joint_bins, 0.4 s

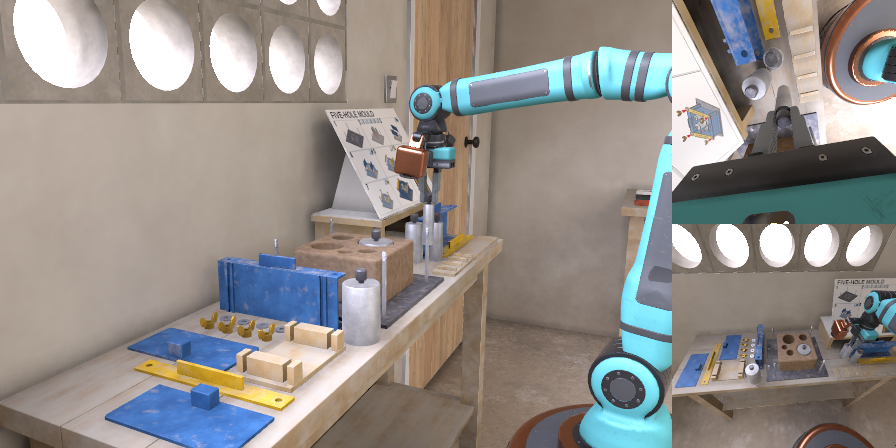R joints 19 -12 110 0 82 -99, 506 -155 165, 0 0 -100, -98 19 0, 19. Camera 304 1252 385, 29 -94 -20, -96 -30 -1

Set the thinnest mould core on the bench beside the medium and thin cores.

129 130 140 128 114 127 1
